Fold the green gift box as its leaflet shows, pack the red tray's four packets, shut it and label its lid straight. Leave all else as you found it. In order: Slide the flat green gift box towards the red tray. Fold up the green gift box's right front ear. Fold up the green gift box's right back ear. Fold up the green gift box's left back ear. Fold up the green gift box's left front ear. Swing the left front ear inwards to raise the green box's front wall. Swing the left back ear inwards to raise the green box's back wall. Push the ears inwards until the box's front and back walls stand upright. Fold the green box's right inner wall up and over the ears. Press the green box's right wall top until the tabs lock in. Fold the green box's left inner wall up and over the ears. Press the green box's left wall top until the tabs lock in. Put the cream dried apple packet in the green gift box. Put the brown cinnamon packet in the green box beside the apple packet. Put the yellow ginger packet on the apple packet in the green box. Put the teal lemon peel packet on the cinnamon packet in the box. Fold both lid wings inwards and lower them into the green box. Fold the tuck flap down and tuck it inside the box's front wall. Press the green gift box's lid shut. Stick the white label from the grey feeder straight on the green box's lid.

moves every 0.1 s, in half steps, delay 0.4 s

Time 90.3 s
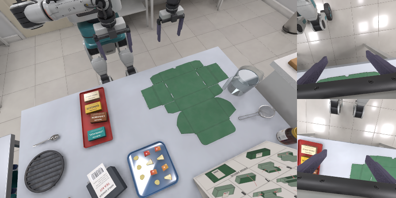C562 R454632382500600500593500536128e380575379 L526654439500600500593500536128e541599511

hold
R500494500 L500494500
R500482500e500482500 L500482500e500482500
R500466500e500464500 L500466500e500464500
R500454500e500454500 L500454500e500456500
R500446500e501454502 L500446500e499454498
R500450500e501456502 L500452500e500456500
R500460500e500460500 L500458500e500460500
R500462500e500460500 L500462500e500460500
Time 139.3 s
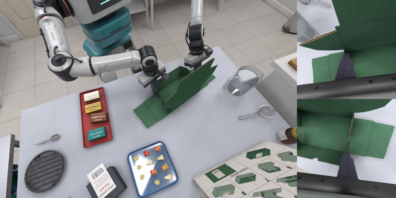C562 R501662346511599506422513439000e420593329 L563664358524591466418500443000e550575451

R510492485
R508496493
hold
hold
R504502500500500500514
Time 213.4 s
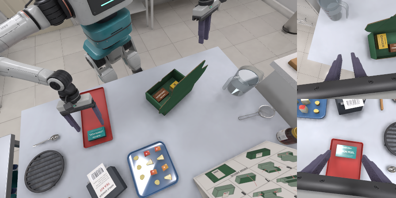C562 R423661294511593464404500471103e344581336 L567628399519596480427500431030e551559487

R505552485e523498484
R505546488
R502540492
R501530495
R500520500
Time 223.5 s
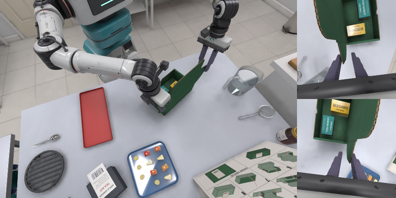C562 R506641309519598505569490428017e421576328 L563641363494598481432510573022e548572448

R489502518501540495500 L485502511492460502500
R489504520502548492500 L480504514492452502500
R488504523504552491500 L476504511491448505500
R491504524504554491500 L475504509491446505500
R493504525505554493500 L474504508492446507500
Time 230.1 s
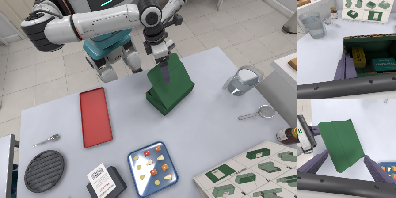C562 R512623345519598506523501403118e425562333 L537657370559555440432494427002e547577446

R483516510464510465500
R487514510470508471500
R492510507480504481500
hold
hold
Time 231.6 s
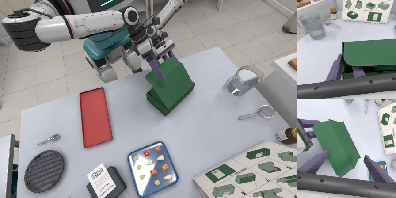C562 R508631350545586475511467406118e414559329 L537657370559554440432494427037e547577446

L500500500500500500540
L500500500500500500521
hold
hold
L497496506
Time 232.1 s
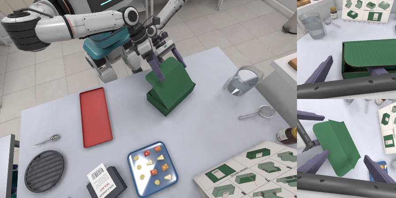C562 R508631350545586475511467406118e414558329 L537657370559555440432494427103e547576446

L485488518502500499500
L478480534502500496500
L474472552504498495500e500486504
L499474567504488495500e505484513
L545488575502474499500e515490535
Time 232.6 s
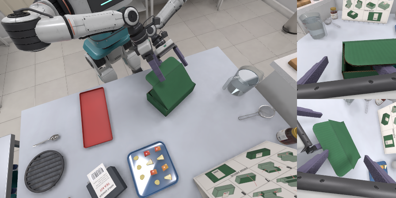C562 R508631350545586475511467406118e414558329 L537656371559555440432494427124e547576446

L578498568502470503500e522492559
L589500551506476510500e526478582
L576502521509488516500
L552500491508500518500
L532500472509510520500e509494560
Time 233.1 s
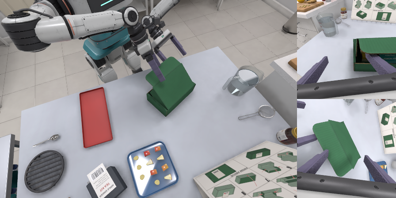C562 R508631350545586475511467406118e414559329 L539651387566555449441497420124e549573450

L527498466509514520500e507502553
L529500465508514518500e503494533
L527498466506514519500e501490525
L527498466506514519500e501502518
L528500468506514519500e502504515
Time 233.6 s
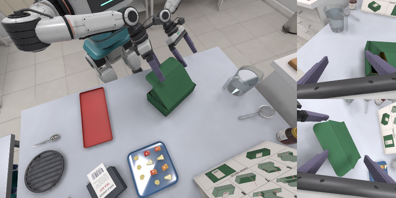C562 R508631350545586475510467406118e414559329 L555651388558569456444495417124e554568469

L527500466507514521500e499498498
L527498466508514518500
L525498467508514518500
L526498469508514518500
L521498465506512519500
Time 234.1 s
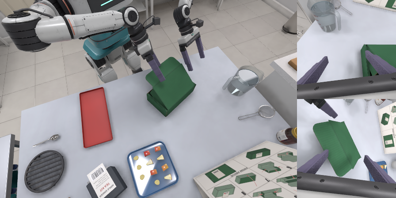C562 R508631350545586475511467406118e414559329 L562651379539581455435489425124e554568476

L513502458506512519500
L509504456507512517500
L506504455507512517500
L493506447505510513500
L468514428503508510500
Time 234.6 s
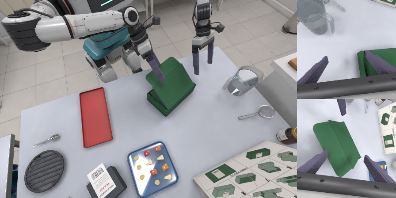C562 R508631350545586475511467406118e414558329 L569650369518589458429482432124e554568471

L450522416
L440526415
L437524418
L435522419
L442532427500500500500
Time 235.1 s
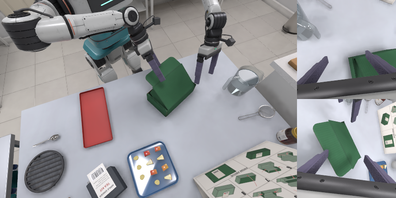C562 R508631350545586475511467406118e414558329 L565653353502592462426476438124e550574454

L456544442
L470554469
L482554492
L488540507e503510505
L486518515e512492514
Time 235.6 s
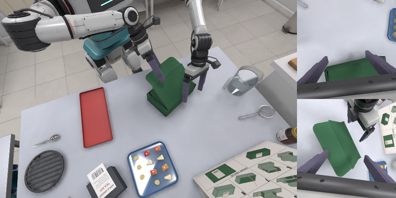C562 R508631350545586475510467406118e414558329 L549661332502593462426476437124e538581432

L488504516e514488517
Le507492508
hold
hold
hold
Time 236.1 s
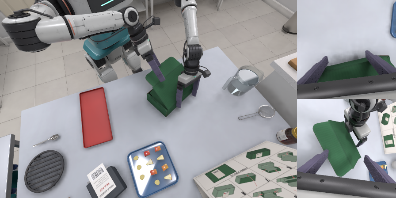C562 R508631350545586475511467406118e414559329 L544670331503592461425476438124e535586428

R500502500490502490500
R498502501480504481500
R498500501475506477500
R498500501473506476500
R498504501473506474500
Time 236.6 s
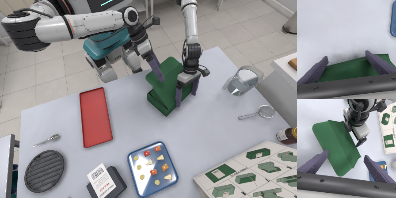C562 R508631350545585474511466406118e414558329 L544670332503592462425476438124e536584429

R498510501476506474500
R502522499482504480500e535524510
R505532497486504487500
R508536493
R512538489
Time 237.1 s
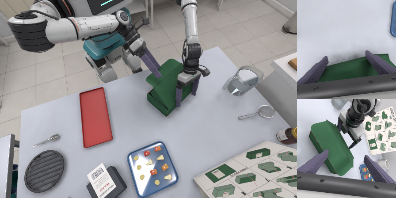C562 R506631351560566455498446416118e416560330 L544670332503592462425476438124e536584429

R516536484503500501500
R518536483505498504500
R521530481510498510500
R522526478517496518500
R522522478522496522500e487480498
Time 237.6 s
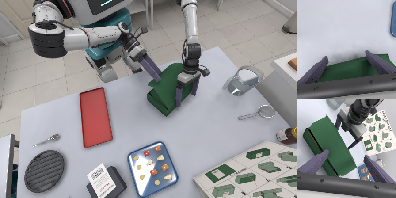C562 R508640349564558449492440421118e423566331 L544670332503592462425476438124e536584429

R520522482523496524500e494478501
R514524488524494526500
R508526493526494525500
R505524497526496525500
R503524498524496526500
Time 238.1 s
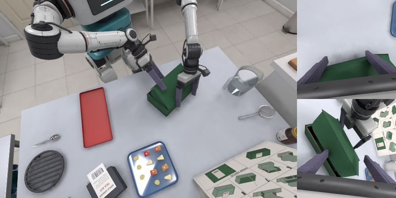C562 R513647344556574462503452412118e420567330 L544670332503592462425476438124e536584429

R503526498524494526500
R502530499523494524500
R499532503520496519500
R497536506517496518500
R492534509518496520500
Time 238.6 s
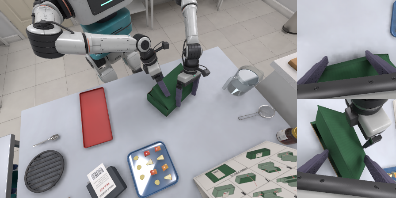C562 R515653344537592485517477404118e422566330 L544670332503592462425476438124e536584429

R492526514520498519500
R494524513516498512500
R494520510512500505500
hold
hold
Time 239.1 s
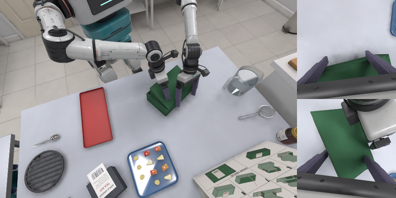C562 R514658344521598501524496403120e428573332 L543670333502592462425476438124e536585429

R494500510 L504484495
R496484516 L512468493
R508474534504502502500 L530454513
R524468553497502502500 L548448539
R537470573491502501500e548468539 L560448560
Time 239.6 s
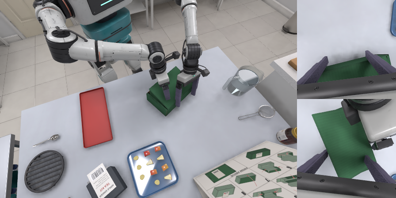C562 R514659345518598503525498403121e429574333 L543670333502592462425476438124e536585429

R536478579488500500500e552468546 L561454571
R507486577491500501500 L561456574
R477494568 L558456577502500499500
R470514545 L547454582505500497500
R477536525 L535452589507498496500
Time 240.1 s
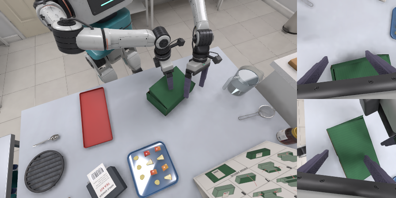C562 R519652358517598500524496403118e435570338 L554658341502592462426476438124e542578437

R487548514 L520454592509496492500
R492548509 L507454597513496490500
R494542506 L501454598515494489500e501452571
R498536504 L501454598515494489500e497456566
R498528501 L499456595514494492500
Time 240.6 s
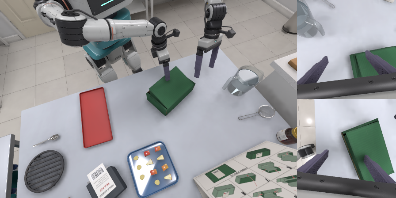C562 R515656371517598497524493403118e439566342 L567645364505593464426480436124e551570459

R500522500 L498460589514496492500
R500514500 L499468567512496493500
L501480546509496495500
L501494522
hold
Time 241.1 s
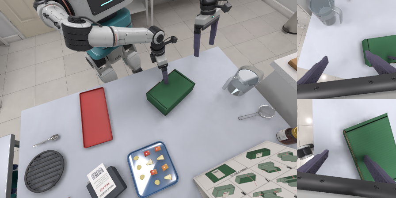C562 R514664372518598497524493403118e440571342 L567632390516596475428494431124e552559479

L502502499
hold
hold
hold
L502502496
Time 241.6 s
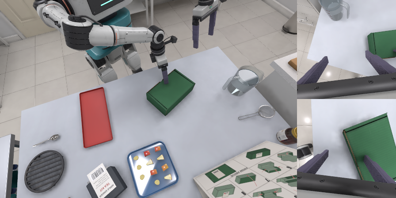C562 R514665372518598495523491403118e441571342 L567628399520596480429500430124e551557487

hold
hold
L502502499
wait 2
R498492501505500501460
R497470499505500501460
R495434491502498499460
R484412477496498498460
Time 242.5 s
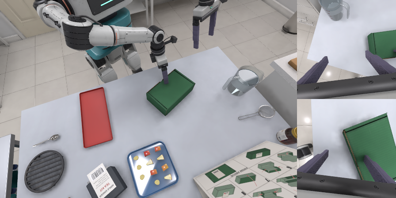C562 R514665372518598495523491403118e441571342 L567629398520596480429500430124e551557486

R460428442489496497460
R438456408484492496462e421454462
R426478390478492494500
R421488386475492493500
R420494384476490495500
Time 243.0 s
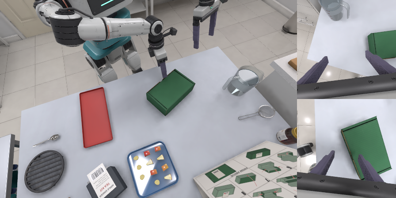C562 R512650368519598494524490404078e436564340 L567629398519596480429500430124e551557486

R419496383476490495500
R420496384475492493500e390498477
R421492386475492493500e388502486
R421492386476492495500e382530487
R421494386476492495500e372560490
